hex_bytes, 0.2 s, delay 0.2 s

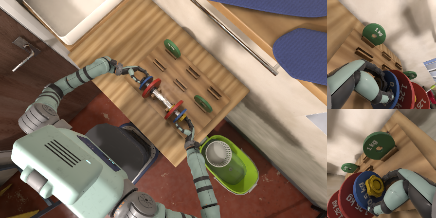R 71 987 81, -70 0 71, 55 64 54, 56, tips 13 7 105, 18 78 105, 4 74 105. L -113 962 290, 70 1 -71, -63 -48 -62, 45, tips 13 -13 104, 17 -68 106, 2 -74 106. Base. Camera 1067, -1 99 14, 100 1 0

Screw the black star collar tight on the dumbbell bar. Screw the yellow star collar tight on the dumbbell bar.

82772180F8008008005068008008008027E18048008008007DD8E38098008008004F580081B8028007E98078017F07FB800800800
